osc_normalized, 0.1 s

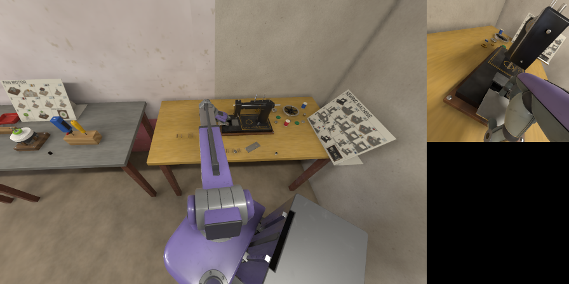R 405 -588 850, 9 -15 -99, -81 -59 2, 27, tips 15 15 110, 16 80 110, 7 33 70, -8 28 64, -17 31 57. Base. Head -55 53. Camera -2 108 1669, 34 -49 -80, -82 -57 0

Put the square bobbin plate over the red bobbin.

[0.000, 0.000, 0.000, 0.000, 0.000, 0.000, 0.75, 0.000, 0.000, 0.000, 0.000, 0.000, 0.000, 0.000, 0.000, 0.000, 0.000, 0.000, 0.000, 0.000, 0.000, 0.000, 0.000, 0.000, 0.000, 0.000, 0.000]
